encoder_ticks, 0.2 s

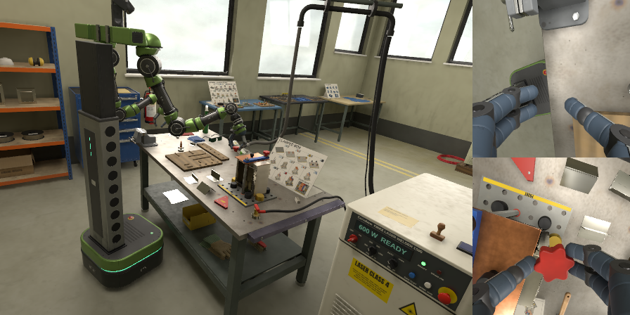R joints 47 19 100 -22 -87 -152, 409 -637 1027, -4 2 -100, -15 99 3, 32, tips 0 -25 144, 12 24 146, -12 26 146. L joints -9 1 116 7 -94 164, 444 160 972, -26 13 -96, 85 -43 -29, 30, tips 0 24 146, 12 -23 147, -12 -23 147. Torso joints 719. Base. Camera -952 -1634 1617, 75 55 -36, 62 -78 10
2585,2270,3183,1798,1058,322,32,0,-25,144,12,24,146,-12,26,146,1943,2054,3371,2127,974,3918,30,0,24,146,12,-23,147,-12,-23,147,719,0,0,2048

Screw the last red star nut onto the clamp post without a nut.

2658,2355,3068,1835,1124,292,18,0,5,131,12,-1,137,-12,-1,137,1943,2054,3371,2126,974,3918,30,0,24,146,12,-23,147,-12,-23,146,719,0,0,2048
